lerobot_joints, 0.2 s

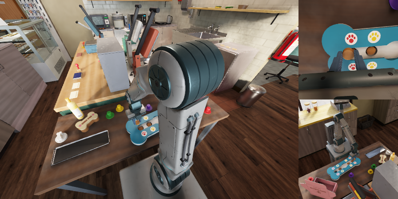R joints -6 3 2 137 0 40 2, 372 46 84, 1 0 -100, 11 -99 0, 28. Torso joints 586. Base. Camera -1 118 638, 66 -28 -69, -39 -92 0
{"j1.pos": -6.0, "j2.pos": 3.3, "j3.pos": 2.4, "j4.pos": 136.6, "j5.pos": 0.0, "j6.pos": 39.8, "j7.pos": 2.3, "grip.pos": 26, "t1.pos": 585.9, "forward.pos": 0.0, "left.pos": 0.0, "turn_left.pos": 0.0}

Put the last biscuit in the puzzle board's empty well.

{"j1.pos": 0.0, "j2.pos": 3.2, "j3.pos": -2.3, "j4.pos": 136.7, "j5.pos": 0.0, "j6.pos": 39.8, "j7.pos": -8.5, "grip.pos": 24, "t1.pos": 585.9, "forward.pos": 0.0, "left.pos": 0.0, "turn_left.pos": 0.0}
